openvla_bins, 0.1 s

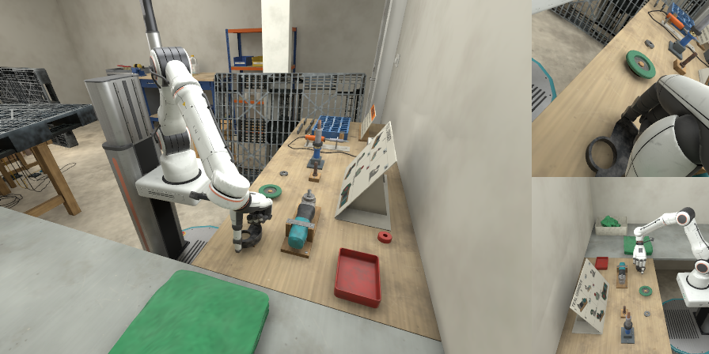R -61 180 811, 2 86 51, 33 -49 81, 89, tips 22 -11 176, 22 137 180, 9 62 105, -14 57 94, -30 55 85. Base. Camera 590, -2 -87 -50

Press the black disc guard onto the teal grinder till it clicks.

128 128 128 128 128 128 130 128 141 129 129 114 129 128 128 126 128 128 126 128 128 126 128 128 128
